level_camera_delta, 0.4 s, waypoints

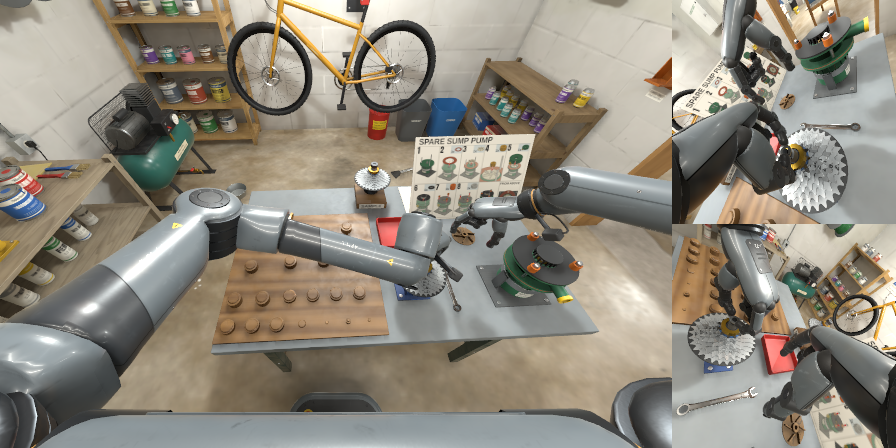R 357 500 377, 1 100 0, -80 1 61, 50, tips 16 1 124, 28 91 125, 6 44 75, -13 40 66. L 235 539 324, 0 100 0, -72 0 -69, 5, tips 17 -30 108, 25 -58 109, 6 -44 65, -13 -42 58. Base. Head 0 50. Camera 707, 0 77 64, 100 0 0

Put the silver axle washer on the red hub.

R500500500500500500499t500501500i500500500m500500500r500500500 L500504500500500500495t501496499i500504498m500500500r500500500 B500500500 E500500
